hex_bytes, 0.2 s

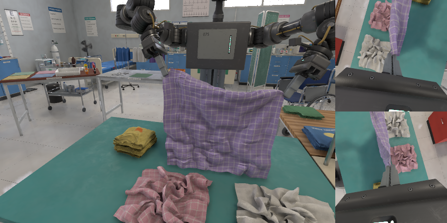R -10 121 680, 38 84 -38, -32 -26 -91, 2. L 381 169 572, -53 84 -12, 20 26 95, 1. Base. Camera 1277, 0 37 93, 100 0 0

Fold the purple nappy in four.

7AD69F8798597B2806FFF7A69658777AD7B87FAFFF800800800
